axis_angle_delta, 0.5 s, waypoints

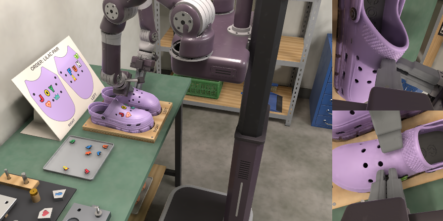R 361 -91 112, 10 45 -89, 99 -8 7, 6. L 378 -38 122, 3 -71 -71, 2 -71 71, 0. Base. Camera -174 1099 903, 26 -77 -58, -95 -31 -1

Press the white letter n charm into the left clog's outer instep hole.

right position: 0.2 0.0 -0.8; rotation: 0.99 -0.08 0.07 14.9; gripper: 0.8
left position: 0.2 -0.2 -0.8; rotation: 0.74 0.66 0.09 0.8
base: 0.0 0.0 0.0
